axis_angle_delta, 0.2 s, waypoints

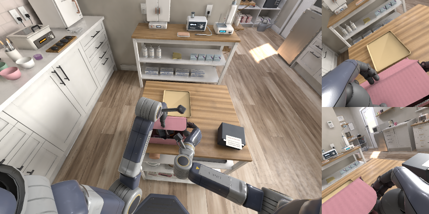R 481 -103 921, 82 28 -50, 41 -89 18, 0, tips 16 39 125, 24 56 125, 6 51 125, -10 43 56, -22 42 51. L 469 15 986, -4 -15 -99, -100 1 4, 49, tips 15 -15 125, 23 -79 125, 6 -79 126, -10 -41 66, -21 -39 60. Base. Head 4 50. Camera 109 5 1511, 64 5 -77, 7 -100 0

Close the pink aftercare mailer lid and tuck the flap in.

right position: 0.0 0.1 -0.2; rotation: -0.37 0.64 0.67 0.7; thumb: 0.0 -0.1 0.0; index: 0.0 0.1 0.0; middle: 0.0 0.1 0.0; ring: 0.0 0.0 0.0; little: 0.0 0.0 0.0
left position: -0.1 0.0 -0.2; gripper: 4.9; thumb: 0.0 0.0 0.0; index: 0.0 0.0 0.0; middle: 0.0 0.0 0.0; ring: 0.0 0.0 0.0; little: 0.0 0.0 0.0
base: 0.0 0.0 0.0
head: -0.1 0.0
